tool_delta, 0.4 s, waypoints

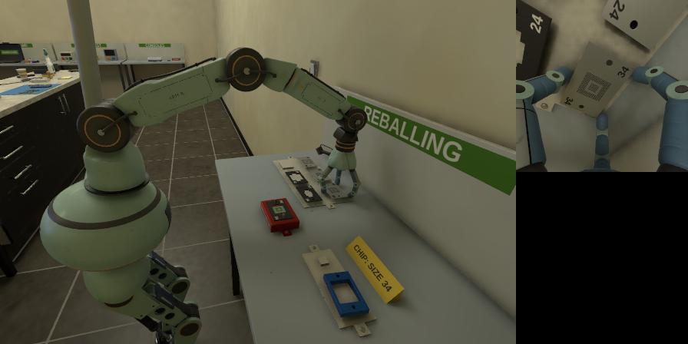R 279 473 755, 0 100 0, 97 0 24, 81, tips 0 -49 146, 42 25 146, -42 25 146. Base. Camera 1352, 0 48 88, 100 -1 0

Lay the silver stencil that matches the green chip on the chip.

R500500502500500500493t500501501i498498500m504497500 B500500500
